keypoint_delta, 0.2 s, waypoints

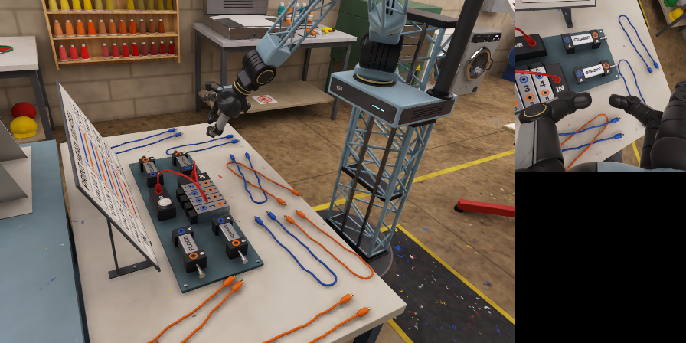R -118 547 1116, -54 82 15, -8 -24 97, 27, tips 0 -26 158, 30 124 158, 0 24 160, -30 125 157. Base. Camera 746, 4 54 84, 100 -8 0

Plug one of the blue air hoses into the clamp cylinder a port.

R473496525522511502517510501t500499500i500501499m500500500r500500500 B500500500
